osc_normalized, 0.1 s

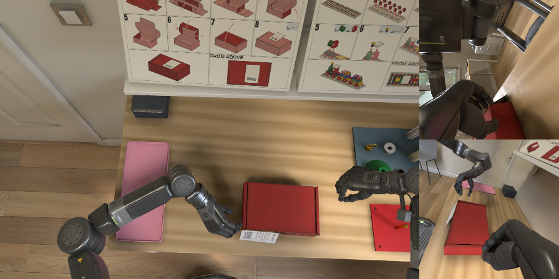R 564 -247 173, -26 9 -96, 26 97 2, 0, tips 15 39 125, 21 51 126, 4 50 125, -13 51 122, -28 55 110. L 438 57 91, 25 -62 -74, 92 39 -2, 28, tips 15 -25 125, 21 -68 125, 4 -69 125, -13 -69 122, -27 -71 109. Base. Camera 309 81 1163, 32 8 -94, 23 -97 -1

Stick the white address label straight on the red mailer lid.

[0.003, 0.002, -0.001, 0.000, 0.000, 0.000, 1.00, -0.001, 0.025, -0.017, 0.001, -0.023, -0.010, 0.000, -0.017, -0.009, 0.000, 0.000, 0.000, 0.000, 0.000, 0.000, 0.082, 0.022, -0.091, 0.000, 0.000, 0.000, 0.41, 0.000, 0.000, 0.000, 0.000, 0.000, 0.000, 0.000, 0.000, 0.000, 0.000, 0.000, 0.000, 0.000, 0.000, 0.000, 0.000, 0.000, 0.000]
